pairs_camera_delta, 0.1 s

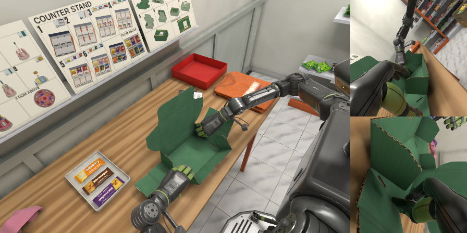R 135 81 1014, -41 29 86, -66 56 -51, 0, tips 17 41 124, 21 53 126, 5 53 125, -13 52 121, -28 50 109. L 30 251 747, 19 29 94, -59 79 -12, 87, tips 14 4 124, 21 -98 125, 4 -98 126, -13 -98 122, -27 -97 106. Base. Camera 816, -6 -72 -70

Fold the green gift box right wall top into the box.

R: position x=+1 y=+2 z=+4 rotation rx=-0.3 ry=+0.5 rz=-0.1 grip=+1 thumb thumb_x=+3 thumb_y=+23 thumb_z=-11 index index_x=-1 index_y=-15 index_z=-7 middle middle_x=+0 middle_y=-4 middle_z=-2 ring ring_x=+0 ring_y=-2 ring_z=-1 little little_x=+1 little_y=-2 little_z=-1 | L: position x=+0 y=+0 z=+0 thumb thumb_x=+3 thumb_y=-1 thumb_z=+0 index index_x=+0 index_y=-2 index_z=+0 middle middle_x=+0 middle_y=+0 middle_z=+0 ring ring_x=+0 ring_y=+0 ring_z=+0 little little_x=+0 little_y=-2 little_z=-1 | base forward=+0 left=+0 turn_left=+0.0
